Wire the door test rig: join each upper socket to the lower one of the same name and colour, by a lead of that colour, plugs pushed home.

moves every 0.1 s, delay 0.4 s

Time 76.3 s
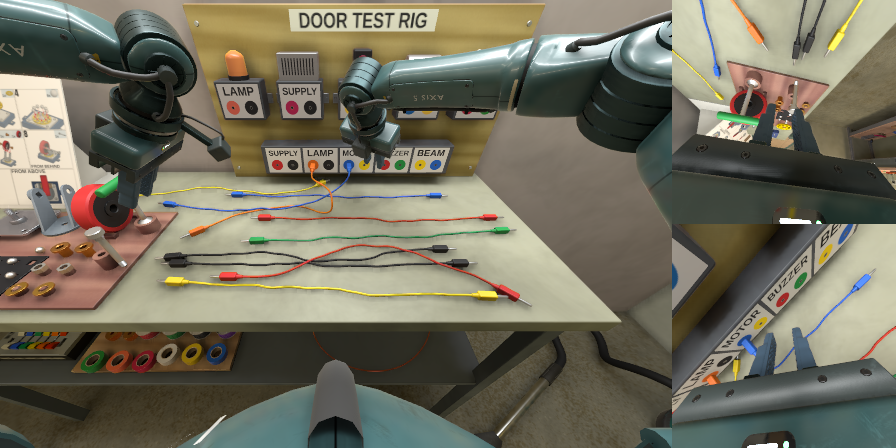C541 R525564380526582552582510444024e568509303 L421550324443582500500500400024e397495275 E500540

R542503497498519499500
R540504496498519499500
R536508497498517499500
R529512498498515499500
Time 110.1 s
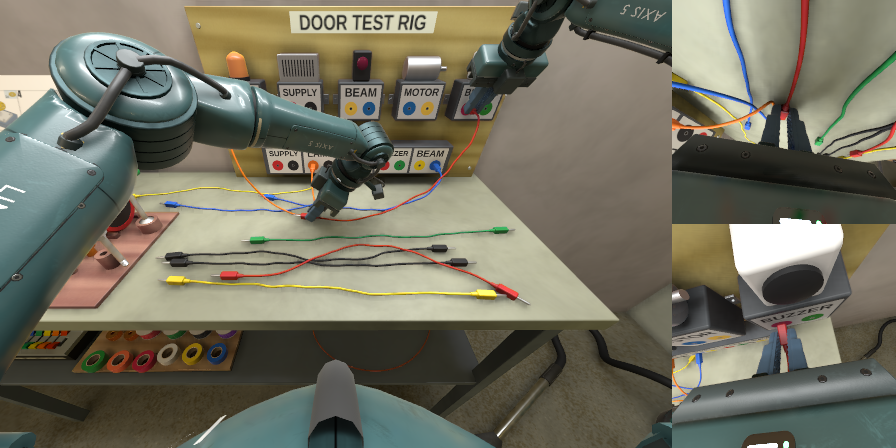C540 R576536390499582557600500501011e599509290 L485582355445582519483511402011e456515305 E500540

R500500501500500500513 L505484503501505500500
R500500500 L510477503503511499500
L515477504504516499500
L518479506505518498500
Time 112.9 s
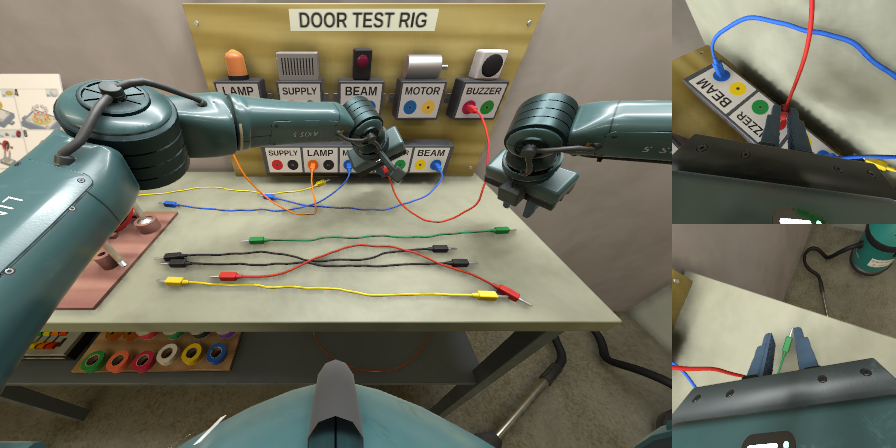C541 R592571342548582531554500416027e618514273 L533568382540571558413550499011e449522308 E500540

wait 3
L500498499
L501497498
L500498498
hold
hold
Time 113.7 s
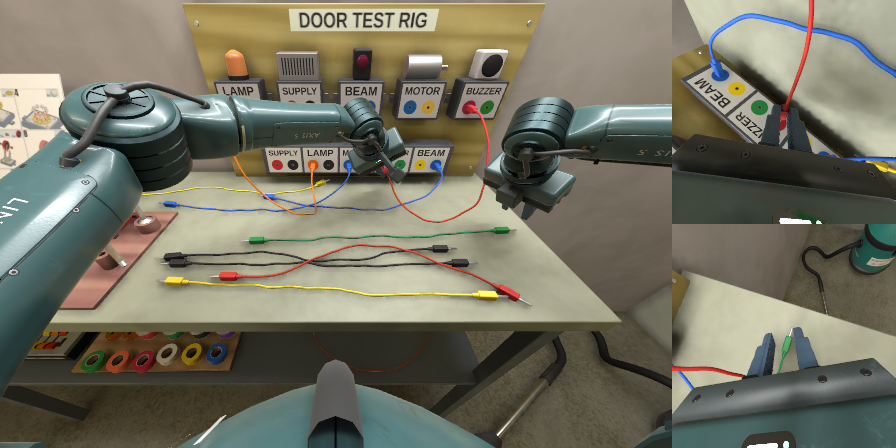C541 R592572342548582531554500416027e618514273 L533569382540571558413550499011e449522308 E500540

L500500500
R500501500
R498506499500501500500 L500500502500501500500
R496513499500502500500 L500501503
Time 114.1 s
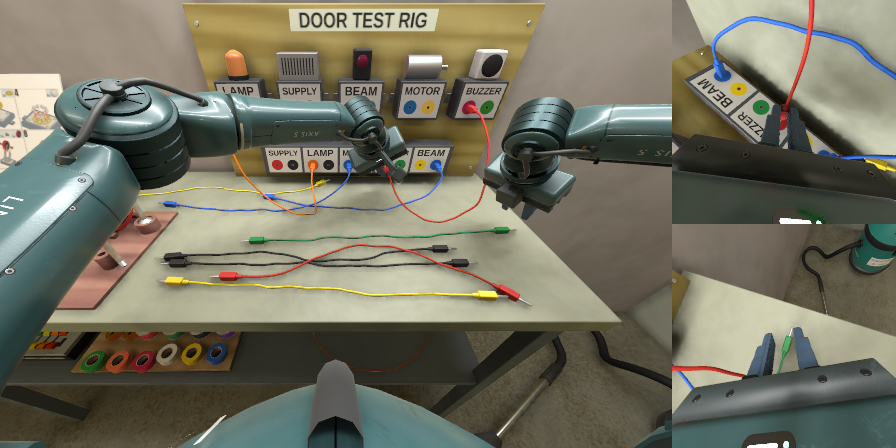C541 R592572342548582531554500416027e618514273 L533568382540571558413550499011e449522307 E500540

R495518499500502500500 L500501503
R496521499500502500500 L500500503
R498519499 L500500504
R499516499500501500500e501512505 L500501506
R500511500e503513503 L501501509
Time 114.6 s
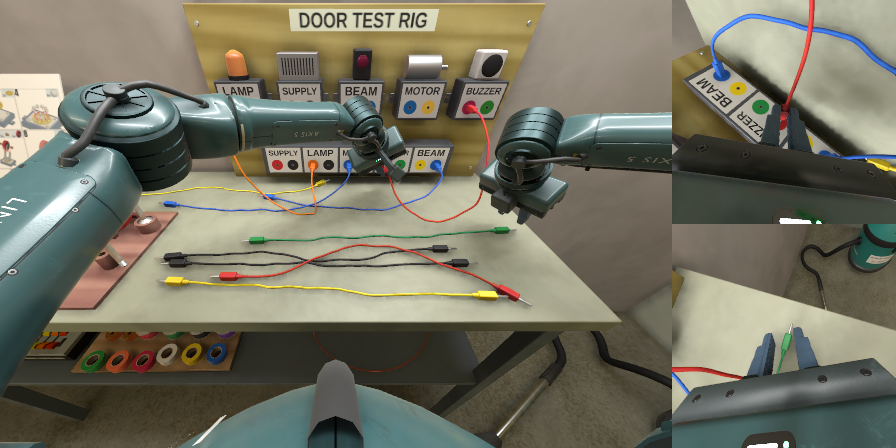C541 R591576342549582530552500415027e617515274 L533568383541571558413550500011e449522308 E500540

R500508500e501507502 L501501511501500500500
R500504501 L500501510
hold
hold
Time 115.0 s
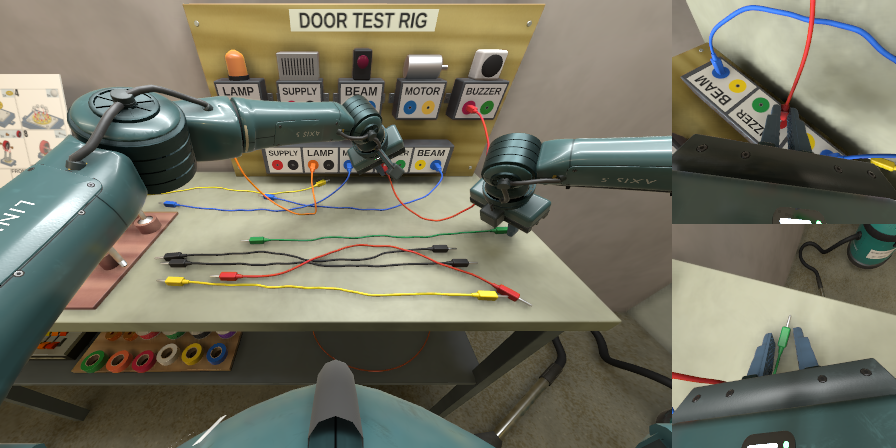C541 R590583342550582529550500414027e617519277 L533568385541570558413550500011e450523308 E500540

hold
hold
hold
R501501502
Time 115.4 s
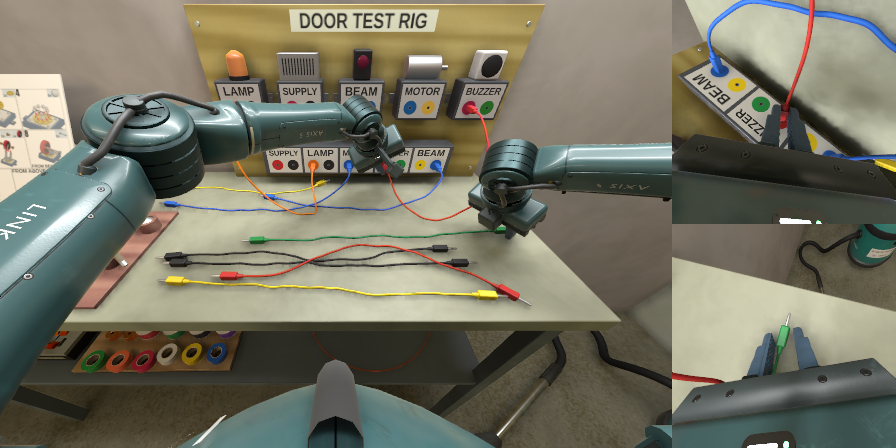C541 R590585342550582529550500414027e617520278 L533568386541571558413550500011e452525308 E500540

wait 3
L500501508502499500500
L500501510503499500500
hold
L500502510
hold
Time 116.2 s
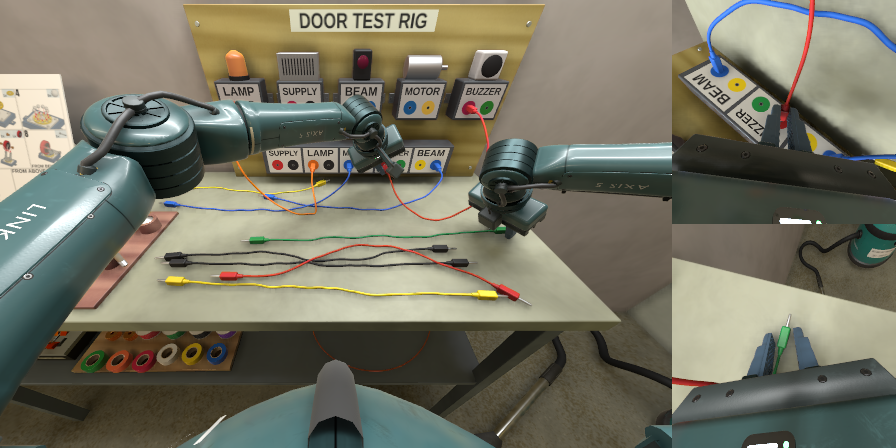C541 R590585342550582529550500414027e617520278 L533568386541571557413550500011e452525308 E500540

hold
L500501504502499500500
L499500498501500500500
L499500495
L500500493500500500500
hold
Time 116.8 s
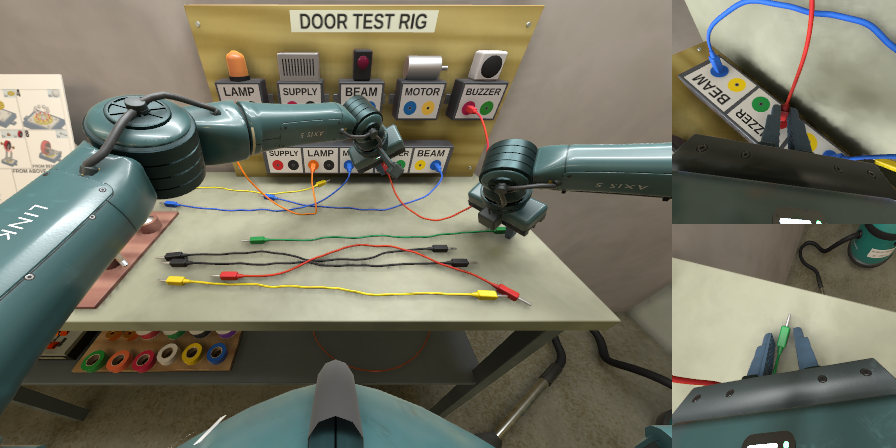C541 R590584342550582529550500414027e617520278 L534568386541571558413550500011e452525309 E500540

L500499495
L500499496499500500500
hold
hold
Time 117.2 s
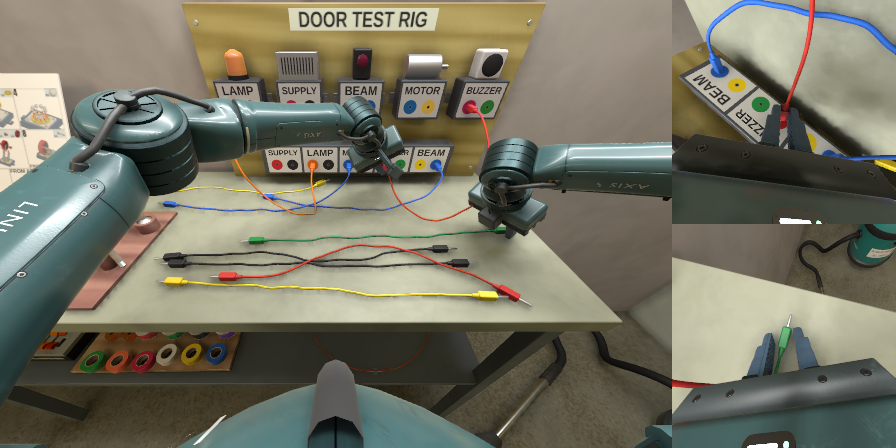C541 R590585342550582529550500414027e617520278 L533568385541570559413550501011e450524308 E500540

hold
hold
L501501501
L501501502
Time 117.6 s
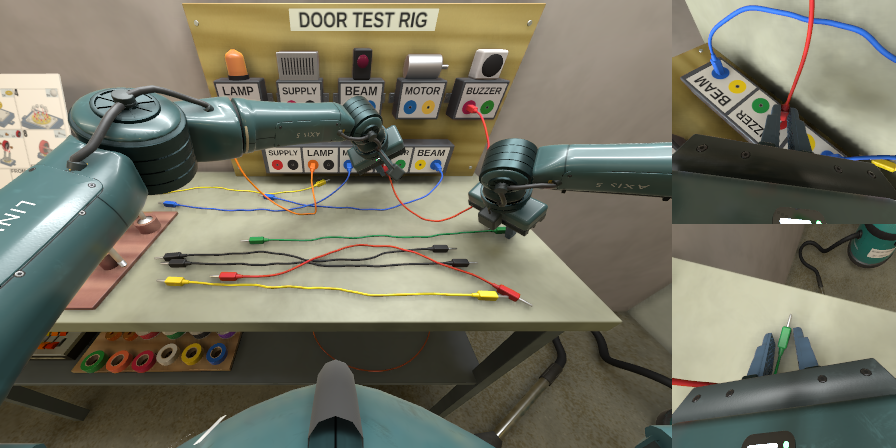C541 R590585342550582529550500414027e617520278 L533568384541570558413550501011e450523308 E500540

L501501504
L501501506
L501502510
L501502514
L501502513
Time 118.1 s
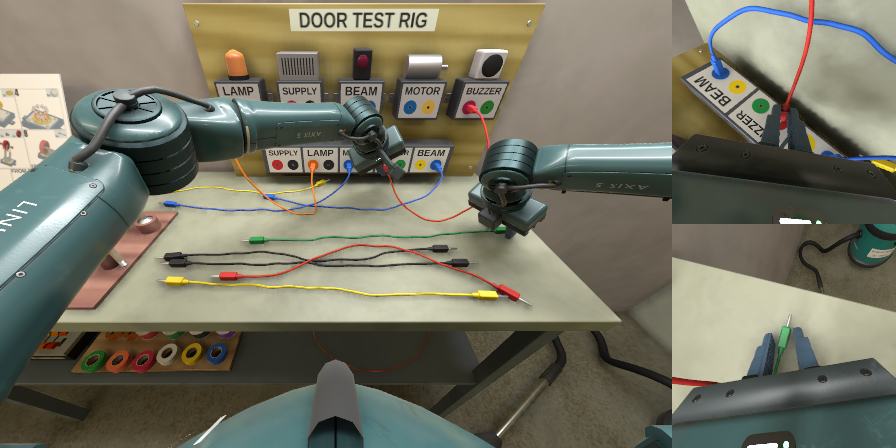C541 R590585342550582529550500414027e617520278 L533568384541571558413550500011e450524308 E500540

hold
hold
L500502504
L500502498
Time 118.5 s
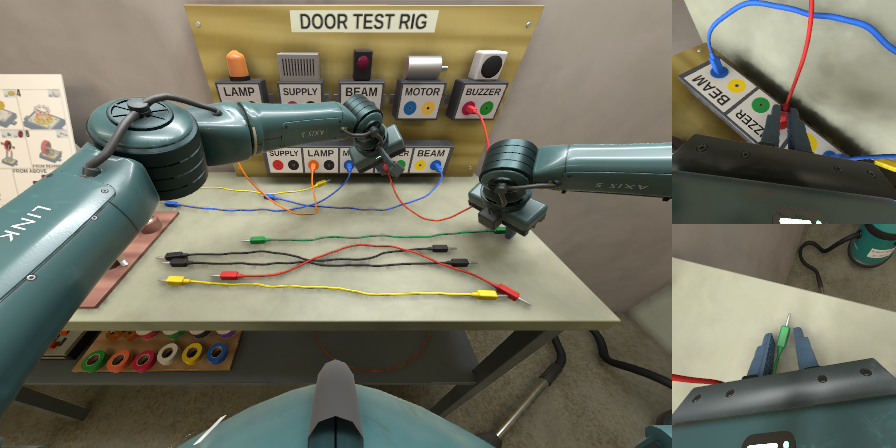C541 R590584342550582529550500414027e617520278 L534568386541572556413549500011e453526309 E500540

L501501495
L501501493
hold
hold
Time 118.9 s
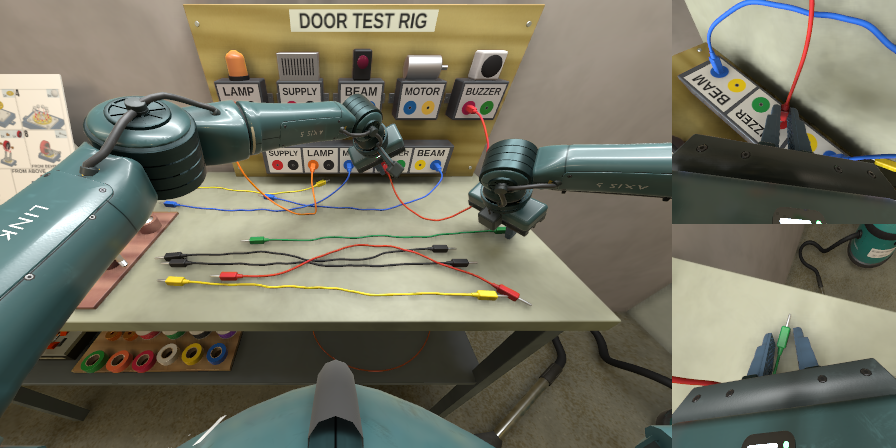C541 R590585342550582529550500414027e617520278 L533568386541571557413550500011e452525308 E500540

hold
hold
hold
hold
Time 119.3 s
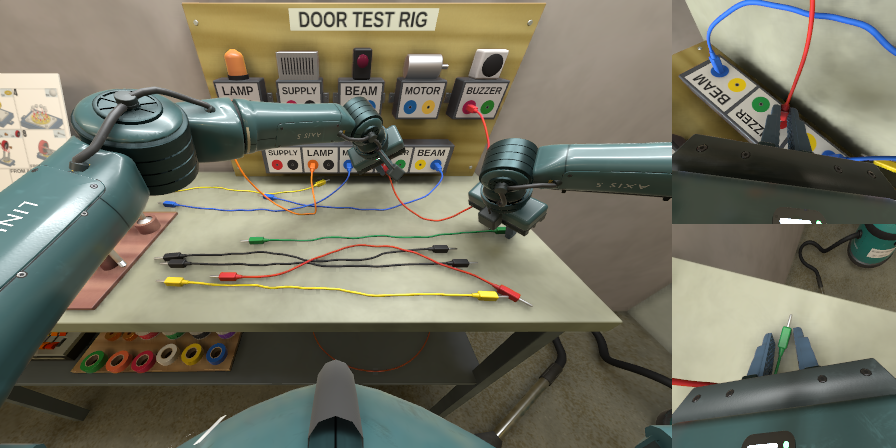C541 R590585342550582529550500414027e617520278 L533568385541570559413550501011e450524308 E500540

L501501496
hold
hold
hold
L501501501
